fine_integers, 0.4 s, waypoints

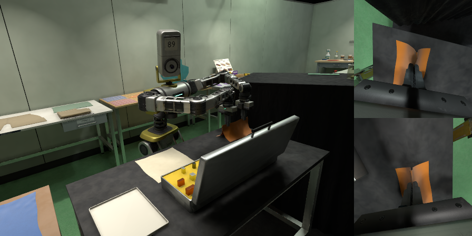R 372 154 94, 0 0 -100, -96 28 0, 2. L 418 310 94, 1 0 -100, 96 -28 1, 2. Base. Camera 895 -1012 557, -59 74 -31, 79 61 -6
37184,15351,9403,-18807,25123,-14,209,41845,31001,9406,25133,18818,115,209,0,0,0

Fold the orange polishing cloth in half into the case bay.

37522,14446,14132,-18813,25102,-166,0,42157,30160,14212,25052,18770,125,0,-3,3,1
